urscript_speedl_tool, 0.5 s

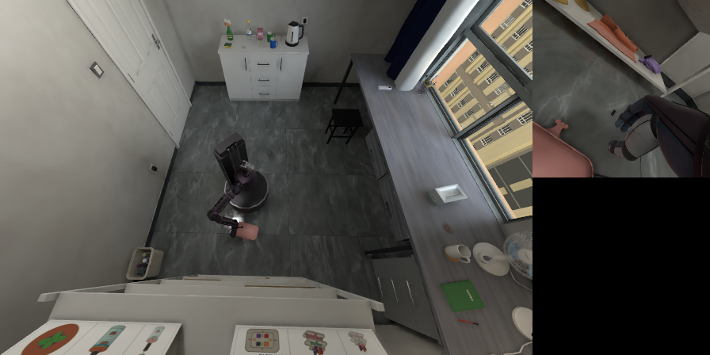R -340 1994 295, 1 100 3, -30 3 -95, 22, tips 12 23 104, 17 57 105, 3 57 105, -10 57 103, -23 59 92. Base. Camera 2148, 0 90 45, 100 0 0

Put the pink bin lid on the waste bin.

speedl(in_tool([0.000, 0.000, 0.001, 0.00, 0.00, 0.00]), a=5)
rq_move(186)
set_thumb([0.000, 0.000, 0.000])
set_index([0.000, 0.000, 0.000])
set_middle([0.000, 0.000, 0.000])
set_ring([0.000, 0.000, 0.000])
set_little([0.000, 0.000, 0.000])
set_base([0.011, 0.047, 0.103])
